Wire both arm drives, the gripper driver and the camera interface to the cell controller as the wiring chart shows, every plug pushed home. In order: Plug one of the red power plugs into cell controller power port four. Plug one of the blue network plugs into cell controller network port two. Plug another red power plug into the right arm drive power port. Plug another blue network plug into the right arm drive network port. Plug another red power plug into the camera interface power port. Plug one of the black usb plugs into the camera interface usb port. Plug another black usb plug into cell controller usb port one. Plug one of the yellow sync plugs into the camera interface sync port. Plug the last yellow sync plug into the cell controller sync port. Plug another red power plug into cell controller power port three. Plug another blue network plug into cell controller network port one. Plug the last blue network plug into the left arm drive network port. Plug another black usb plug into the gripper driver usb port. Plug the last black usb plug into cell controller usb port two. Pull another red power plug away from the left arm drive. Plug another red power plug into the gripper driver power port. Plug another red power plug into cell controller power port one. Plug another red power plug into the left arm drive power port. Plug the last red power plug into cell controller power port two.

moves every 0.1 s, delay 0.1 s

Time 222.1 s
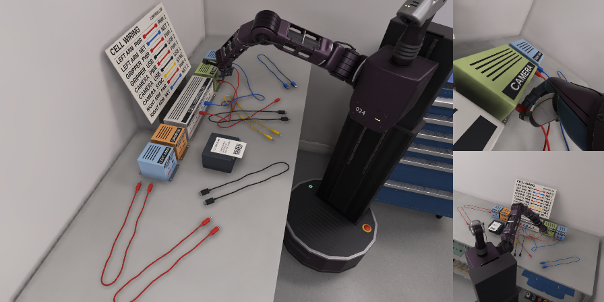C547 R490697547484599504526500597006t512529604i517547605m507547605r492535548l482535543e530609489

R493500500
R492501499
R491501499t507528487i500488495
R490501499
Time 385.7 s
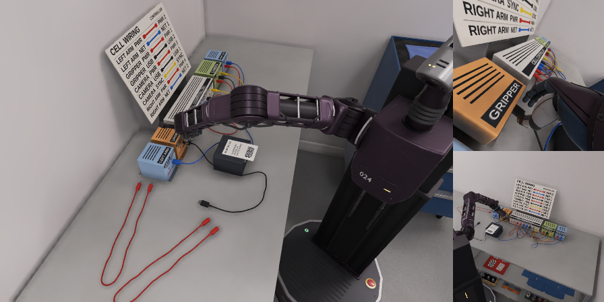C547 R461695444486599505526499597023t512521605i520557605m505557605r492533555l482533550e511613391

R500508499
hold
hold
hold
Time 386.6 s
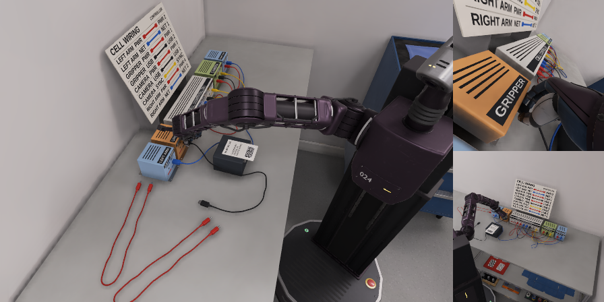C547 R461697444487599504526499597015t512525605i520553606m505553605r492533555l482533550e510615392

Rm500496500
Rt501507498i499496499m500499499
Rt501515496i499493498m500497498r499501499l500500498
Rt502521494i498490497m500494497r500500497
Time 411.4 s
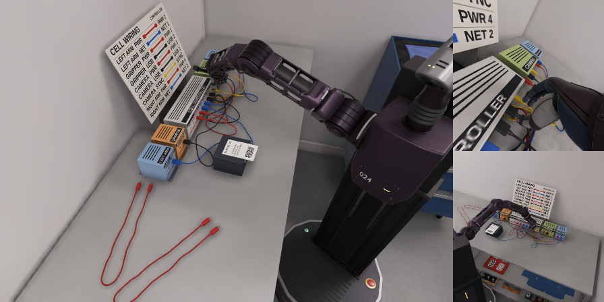C547 R484689519487599503527500596024t512521605i520557606m505557606r492533554l482533548e520613446

R501497499e501499503
R501490499e501492503
R500481499e501484502
R501475499e500479501
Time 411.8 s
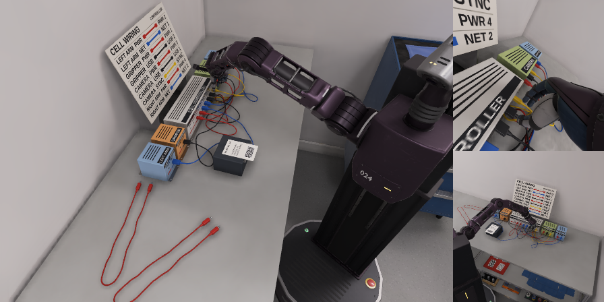C547 R484685519487599503527501596024t512521605i520557606m505557606r492534555l482533550e520609446

R501473499e500477501
R501476499e500479502
R501483499e500485502
hold
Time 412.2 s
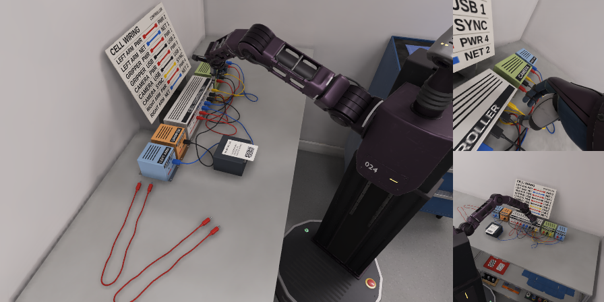C547 R484676519487599503527500596024t512521605i520557606m505557606r492534555l482533550e520600446

hold
hold
hold
hold
B501501500
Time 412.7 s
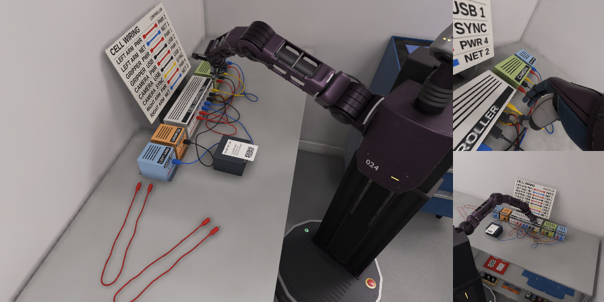C547 R484675519487599503527500596024t512521605i520557606m505557606r492534555l482533550e520600446

R500499499 B508505500
B519511500
B531519500
B541525500
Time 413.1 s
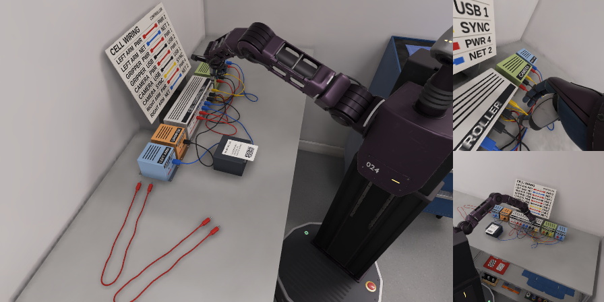C547 R482676513487599503527501596024t512521605i520557606m505557606r492534555l482533550e518600438

B549530500
B553533500
B555534499
B554533499
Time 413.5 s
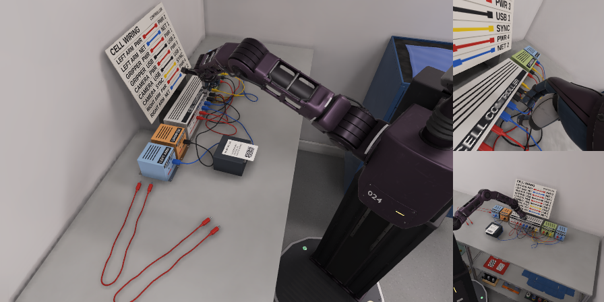C547 R476675488487599503527500596024t512521605i520557606m505557606r492534555l482533550e511600414

B550530500
B543526500
B534521500
B522514500
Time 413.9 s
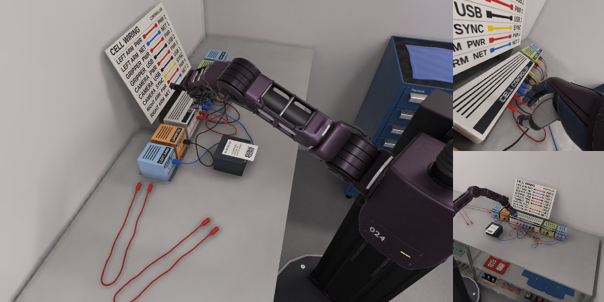C547 R469675467487599504527500596024t512521605i520557606m505557606r492534555l482533550e505600394

B510506500
hold
hold
hold
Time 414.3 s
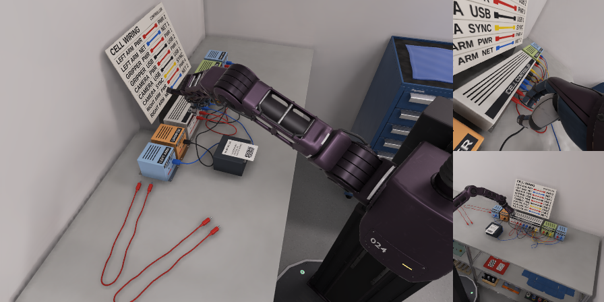C547 R469676465487599503527501596024t512521605i520557606m505557606r492534555l482533550e504600391

hold
hold
hold
hold
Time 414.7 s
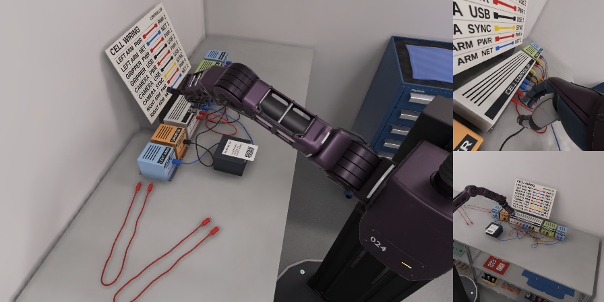C547 R469675464487599503527500596024t512521605i520557606m505557606r492534555l482533550e504600391

R496500490500493499500t500499500i500501500m500501500
R491500479500486498500
R486500468500479497500
R483501463500475497500
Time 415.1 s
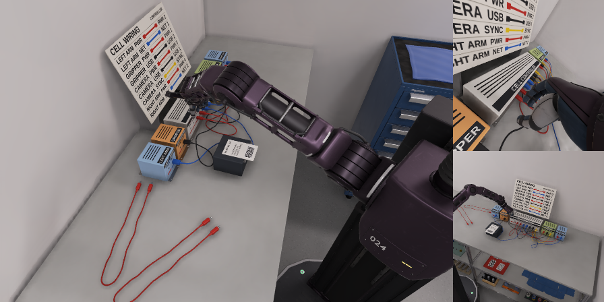C547 R466676458489599501511500599025t512520605i520558606m506558606r492534555l482533550e504596387

R480501459499472497500
R480502458500471496500
R480501458500470496500
R480502458501470496500
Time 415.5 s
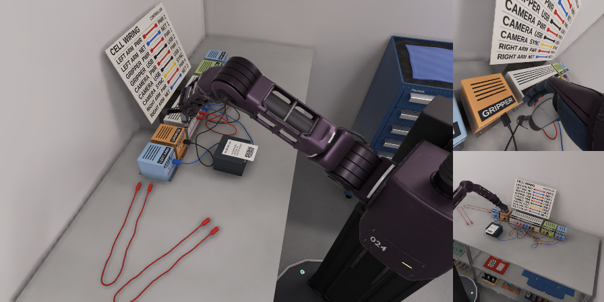C547 R459677442495600499472500596025t512520605i520558606m506558606r492534555l482533550e504590381

R479501457501470497500
R480502457501471497500
R479501456501471498500
R480502457501471498500
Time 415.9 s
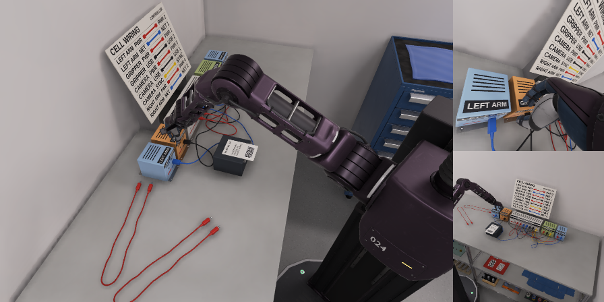C547 R451678425499600499436500577025t512520605i520558606m506558606r492534555l482533550e504587377

R480502456502470498500
R480502457502471498500
R480503457502471498500
R479507460503471499500
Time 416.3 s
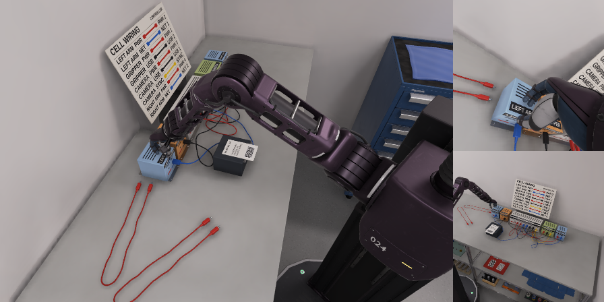C547 R443679407502600503411501546025t512520605i520558606m506558606r492534555l482533550e504586375

R476517469505473498500
R474527479507477498500
R478529491507485499500
R484526499506491500500
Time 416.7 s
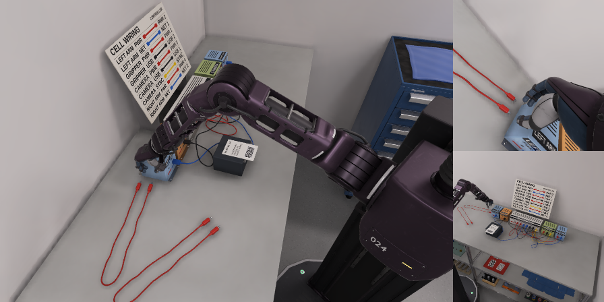C547 R433688398502599512401501515025t512520605i520558606m506558606r492534555l482533550e499595376

R493515501503496500500
hold
hold
R501499500
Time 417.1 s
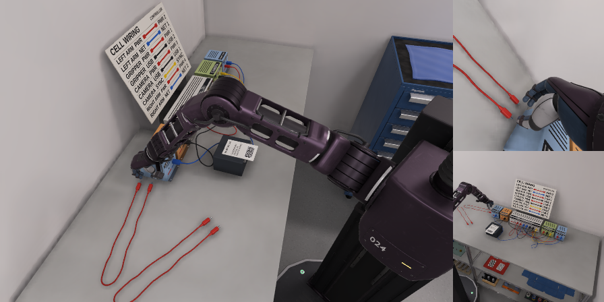C547 R431692399502599515401500512025t512520605i520558606m506558606r492534555l482533550e498600377

hold
R501500500
hold
hold
hold
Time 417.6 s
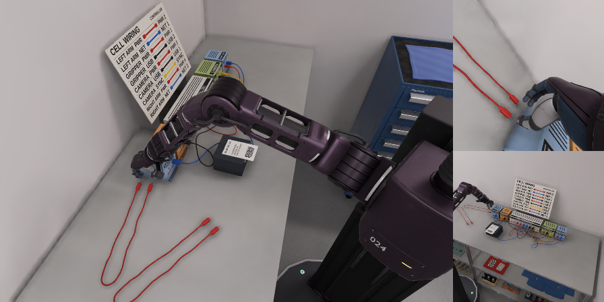C547 R431692399502599515401500512025t512520605i520558606m506558606r492534555l482533550e498600377

hold
hold
R502499500
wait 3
R501507498501500500500
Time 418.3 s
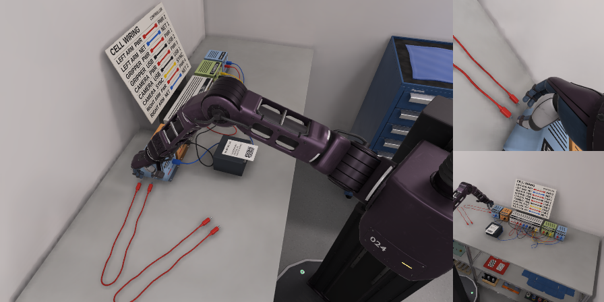C547 R431692399502599515401500512025t512520605i520558606m506558606r492534555l482533550e498600377

R501515496
R501521495502500500500
R501522496
R501521497
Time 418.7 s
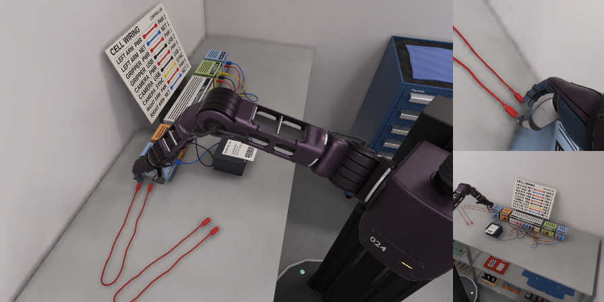C547 R431699398502598517401500512025t512520605i520558606m506558606r492534555l482533550e494606371

R501518498
R501514499e495516492
R502511499
R502506499
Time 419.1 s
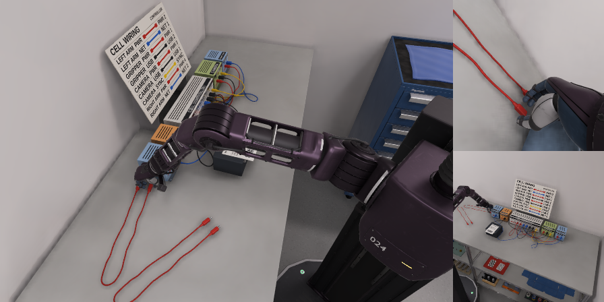C547 R431705398502598517401500512025t512520605i520558606m506558606r492534555l482533550e492612367

hold
hold
hold
R501501500t500507500i500494500m500494500
R501502500
